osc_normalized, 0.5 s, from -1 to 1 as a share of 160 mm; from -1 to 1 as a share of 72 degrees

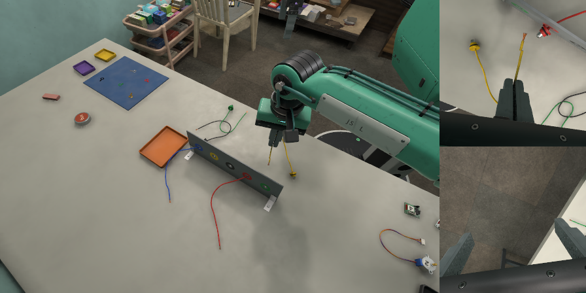R 547 -97 226, 0 0 -100, 0 100 0, 110. L 603 283 119, 1 -1 -100, 97 -25 1, 2. Camera 728 624 589, 3 -56 -82, -100 -3 -1

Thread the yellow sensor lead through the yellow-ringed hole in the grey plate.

[0.000, 0.002, 0.000, 0.000, 0.000, 0.000, -1.00, 0.554, -0.021, 0.233, 0.003, 0.000, -0.229, 1.00]
